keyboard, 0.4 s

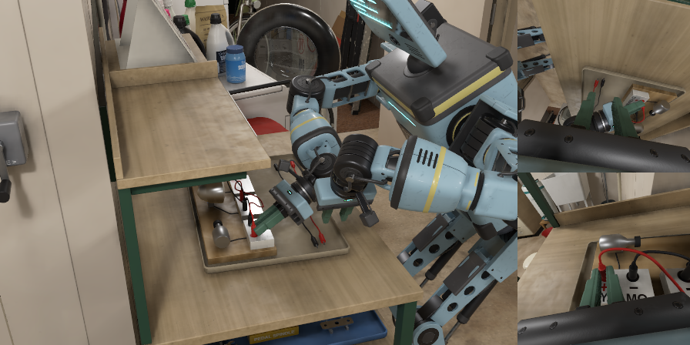R -20 751 1166, -80 49 -35, -40 -1 91, 10. L 141 657 1059, -10 86 50, -98 0 -20, 28. Base. Camera 814, -1 46 89, 100 2 0

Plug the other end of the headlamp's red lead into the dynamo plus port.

R> r4 x10
